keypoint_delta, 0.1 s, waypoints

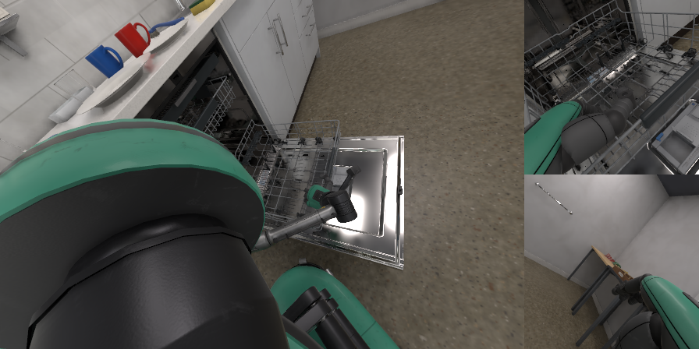R 539 88 -32, 41 81 42, 54 -59 60, 96, tips 15 -12 123, 21 106 124, 4 106 125, -13 107 122, -28 104 102. L -22 631 299, 17 96 21, 77 1 -64, 9, tips 73 -81 75, 21 -105 125, 4 -106 126, -12 -107 122, -29 -104 102. Base. Head 59 40. Camera 1005, -34 75 56, 91 41 0

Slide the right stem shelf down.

R501501500499499499499500500t500500500r500500500 L529515485493501509485497514t500500500i500499500m499501500r500501500l501500500 B500500500 E498499
